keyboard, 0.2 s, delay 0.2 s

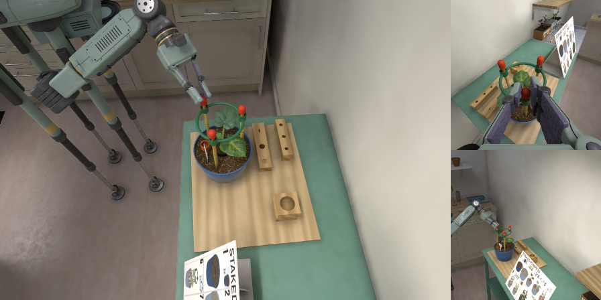R -85 558 491, 49 56 -67, -81 1 -59, 17. Base. Camera 881, -3 87 50, 100 4 0

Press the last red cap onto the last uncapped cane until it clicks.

> d1 f2 s1 x17
